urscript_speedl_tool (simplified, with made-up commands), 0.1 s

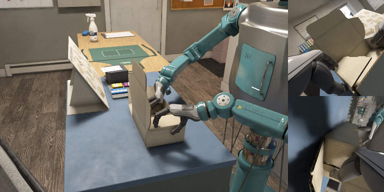R -6 543 954, -82 51 -24, 25 -4 -97, 0, tips 15 38 124, 22 50 125, 4 51 125. L 77 499 740, -50 86 12, 86 51 -7, 55, tips 16 -12 125, 21 -82 125, 4 -82 126. Base. Camera 1430, 0 45 89, 100 0 0

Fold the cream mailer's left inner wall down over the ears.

right: speedl(in_tool([0.000, 0.000, 0.000, 0.00, 0.00, 0.00]), a=5)
right: rq_move(254)
right: set_thumb([0.000, 0.000, 0.000])
right: set_index([0.000, 0.000, 0.000])
right: set_middle([0.000, 0.000, 0.000])
left: speedl(in_tool([0.017, -0.001, 0.000, -0.03, 0.35, 0.55]), a=5)
left: rq_move(108)
left: set_thumb([0.000, 0.000, 0.000])
left: set_index([0.000, 0.000, 0.000])
left: set_middle([0.000, 0.000, 0.000])
set_base([0.000, 0.000, 0.00])
